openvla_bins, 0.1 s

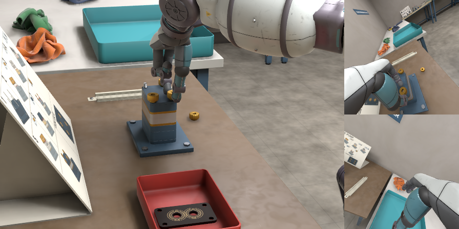R 56 -595 1699, -1 92 40, -99 4 -12, 119, tips 21 -14 152, 30 130 154, 6 130 155. L -2 -54 1239, 0 92 39, 42 35 -83, 15, tips 21 -33 153, 23 -83 154, 9 -53 88. Camera 585, 1 -92 -40

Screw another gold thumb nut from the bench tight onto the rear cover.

128 128 128 128 128 128 255 128 128 128 128 128 128 128 128 128 128 128 128 128 104 117 31 128 127 128 128 128 128 127 128 131
